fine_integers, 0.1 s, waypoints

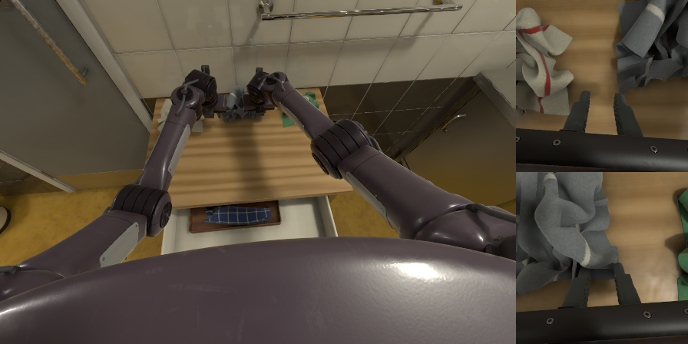R 732 -74 144, 38 0 -93, -1 -100 0, 29. L 699 94 188, 37 0 -93, -13 -99 -5, 30. Base. Camera 122 -7 785, 47 -5 -88, -11 -99 0
73182,-7372,14428,30807,-92,6016,2881,69889,9359,18827,-30563,2126,-5881,2950,0,0,0

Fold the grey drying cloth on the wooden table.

73381,-7394,13828,30855,39,5935,2881,69792,9344,18842,-30515,2146,-5874,2950,-2,-2,-1
